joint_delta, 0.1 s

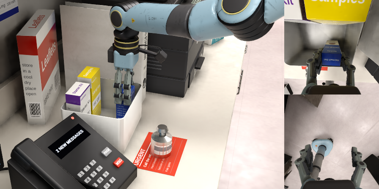R joints 29 0 85 0 -115 0, 516 -241 214, 0 0 -100, 0 -100 0, 104. L joints 24 42 46 39 -80 29, 413 636 97, 0 0 -100, 84 -54 0, 49. Torso joints 705. Camera -493 911 634, 82 -29 -49, -32 -95 3

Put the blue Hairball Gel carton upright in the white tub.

R500500500501500500500 L500500500499500500513
